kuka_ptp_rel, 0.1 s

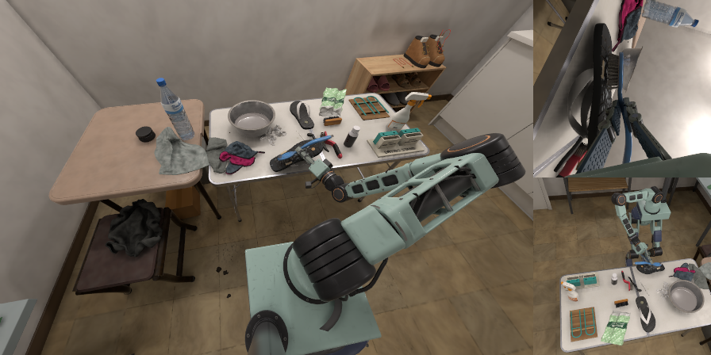R joints 74 75 28 123 -74 -57 35, 526 -122 97, 93 33 -14, -8 57 82, 9. Torso joints 305. Base. Camera -10 124 728, 55 -9 -83, -16 -99 0

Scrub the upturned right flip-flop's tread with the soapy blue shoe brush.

PTP_REL {A1 -1.18, A2 2.40, A3 -0.01, A4 1.33, A5 2.31, A6 -1.17, A7 -4.21}
GRIP(0.0)
